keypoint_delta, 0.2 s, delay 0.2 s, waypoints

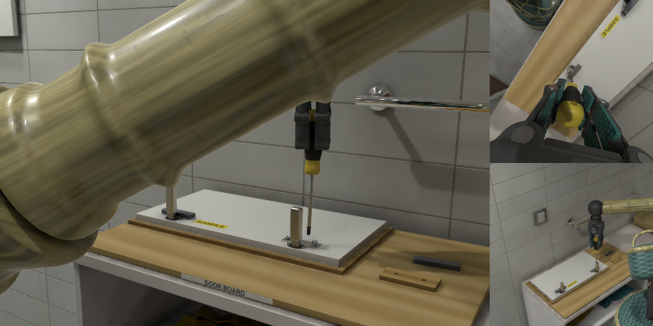R 106 130 819, 2 100 0, 18 -1 98, 31. Camera 344, 0 21 98, 100 0 0

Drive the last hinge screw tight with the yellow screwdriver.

R511500499532500518464501485
